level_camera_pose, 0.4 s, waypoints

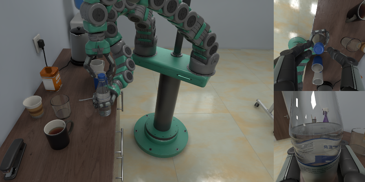R -152 546 609, -43 0 -90, -90 0 43, 0, tips 0 -10 143, 12 6 144, -12 6 144. L -135 411 650, 3 100 -6, -97 2 -24, 42, tips 0 30 146, 12 -29 147, -12 -29 146. Camera 635, 2 61 80, 100 -4 0
R462637402457500410410500543000t500500500i500500500m500500500 L466603412503600494403502476042t500500500i500500500m500500500

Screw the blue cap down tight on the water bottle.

Rt500506498i500498500m500497499 L466603412500600500403500474042i500501500
